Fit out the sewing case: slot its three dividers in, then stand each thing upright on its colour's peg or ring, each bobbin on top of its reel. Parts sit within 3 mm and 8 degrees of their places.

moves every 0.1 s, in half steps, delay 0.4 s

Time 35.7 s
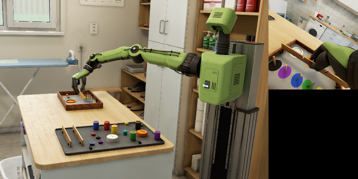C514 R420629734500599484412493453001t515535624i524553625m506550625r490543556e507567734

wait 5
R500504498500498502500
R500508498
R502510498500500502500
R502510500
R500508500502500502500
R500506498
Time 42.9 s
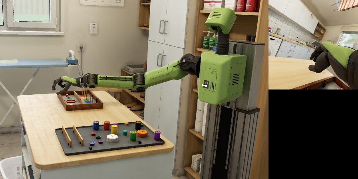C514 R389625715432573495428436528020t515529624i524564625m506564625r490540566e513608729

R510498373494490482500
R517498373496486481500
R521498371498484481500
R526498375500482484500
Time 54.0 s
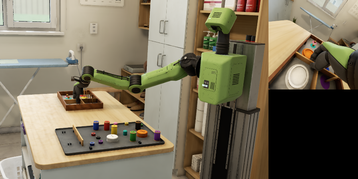C514 R419638722487599504460491591001t514538624i524554625m506554625r490543556e506609715

Rt501505499i499497499m500498499
R500498500t499500500i500499500m500499500
Rt500498500i500502500m500501500
R500496500t500497500i500503500m500503500
R500486500t500497500i500504500m500504500
R500470500500500502500t500496500i500505500m500507500r500499502
R500446500t501497500r500499505
R500432500500498502500r500499505
R500438500500496502500r500499506
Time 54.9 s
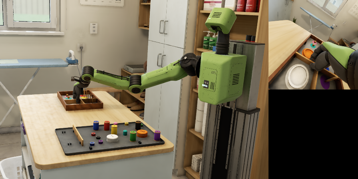C514 R419638722487599504460491591005t514536625i524556625m506555626r490543556e506609715

R502458498r500499505
R500478500500498500500r500499504
R500494500i500501501r500499503
hold
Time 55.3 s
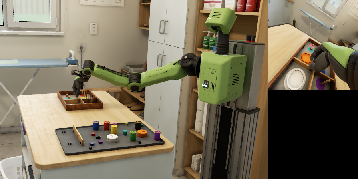C514 R419628722486599504460491591014t515532625i524561625m506562626r490542560e505605716

hold
hold
B500500504
B501500512
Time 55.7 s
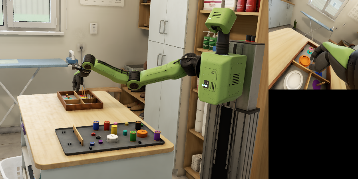C514 R419622722486599504458490590015t515532624i524562625m506562626r490540566e504603716

B502500521
B503500529
R501500496 B503500537
B504500545
R500500498 B504500552
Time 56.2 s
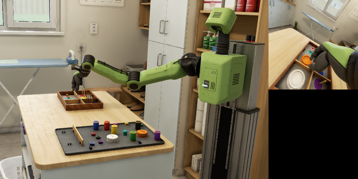C514 R418622718486599503456491589015t515532624i524562626m506562626r490540566e504603714

B505500557
B505500563
R500498498 B506500569
B506500574
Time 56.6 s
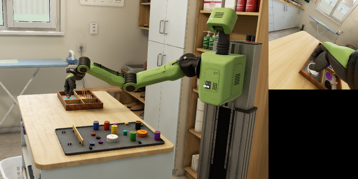C514 R412622692485599502446491584015t515532624i524562626m506562626r490540566e498603700

B507501577
R502498498 B507501580
B507501581
B507501582
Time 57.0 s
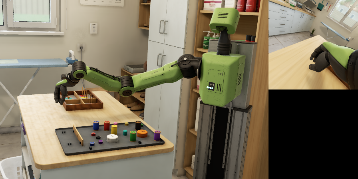C514 R410622650485599499431491572015t515532624i524562626m506562626r490540566e493603675

B507501583
R500500498 B507501583
B507501581
B507501578
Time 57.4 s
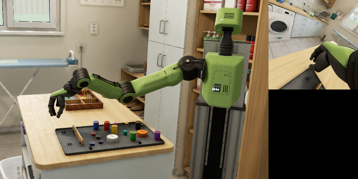C514 R419622597486599495416491553015t515532624i524562626m506562626r490540566e494603643

R500498500500500500500 B506501575
B506501571
B505501567
B505501561
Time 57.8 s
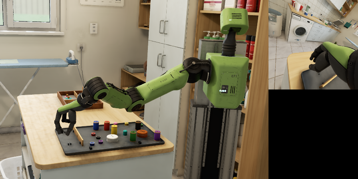C514 R441622548488599492405491530015t515532624i524562626m506562626r490540566e502603610

B504501555
B504501547
R500500502 B503501540
B503500533
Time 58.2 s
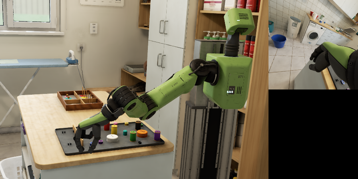C514 R469622511490599490401491510015t515532624i524562626m506562626r490540566e516603584

R498498502 B502500525
B502500517
R498498502 B501500509
R498500502500500500500 B497500502
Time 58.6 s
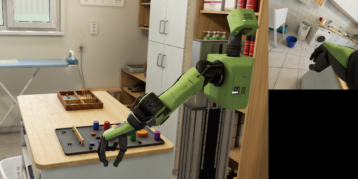C514 R491622491491599488401491496015t515532624i524562626m506562626r490540566e528603568

B489500499
B480500498
R499496504 B470500498
B461500497
